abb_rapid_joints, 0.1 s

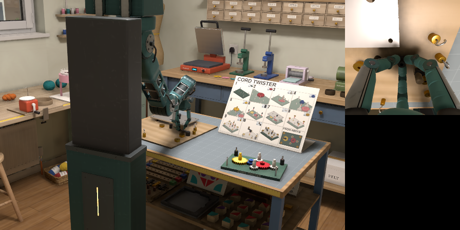R joints 1 33 72 28 -77 135, 605 43 30, 0 0 -100, -71 -71 0, 11, tips 0 -15 152, 11 6 153, -13 8 153. Torso joints 720. Base. Camera -1104 -643 651, 88 37 -29, 40 -92 2
MoveAbsJ [0.8,32.7,72.4,28.3,-76.7,134.6], vmax, fine, tool0;
g_MoveTo 11.3;
Set_thumb [0.0,-14.6,152.2];
Set_index [10.5,6.1,152.7];
Set_middle [-13.1,7.5,152.5];
Set_torso [719.7];
Set_base [0.0,0.0,0.0];

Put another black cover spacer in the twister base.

MoveAbsJ [0.8,32.7,72.7,28.2,-76.8,134.7], vmax, fine, tool0;
g_MoveTo 0.0;
Set_thumb [0.0,-2.9,145.5];
Set_index [-5.2,-2.7,141.9];
Set_middle [3.9,-2.4,142.0];
Set_base [-0.1,0.0,0.0];
